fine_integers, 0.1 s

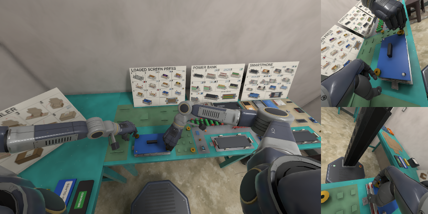R 330 -93 77, 0 0 -100, -77 64 0, 17, tips 15 21 125, 17 62 123, 7 44 74, -10 41 66, -21 39 60. L 403 138 76, 0 0 -100, -58 82 0, 13, tips 15 -21 124, 17 -55 122, 6 -44 74, -10 -40 66, -21 -39 59. Base. Camera 110 -6 666, 65 -6 -76, -8 -100 0
32960,-9297,7653,-13309,28435,8,1656,1503,2116,12480,1697,6181,12324,662,4362,7391,-998,4052,6562,-2142,3927,5967,40337,13772,7611,9472,-29941,-27,1301,1501,-2144,12427,1670,-5509,12159,580,-4382,7436,-982,-4026,6606,-2104,-3928,5938,0,0,0

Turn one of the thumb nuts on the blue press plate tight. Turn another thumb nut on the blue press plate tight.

31779,-7712,7584,-13329,28424,82,2286,1506,2105,12479,1544,7494,12582,657,4367,7405,-1001,4027,6528,-2116,3938,5971,40668,12231,7550,9472,-29949,63,2413,1510,-2096,12428,1325,-7842,12605,572,-4386,7451,-987,-4022,6563,-2158,-3930,5952,-3,15,7
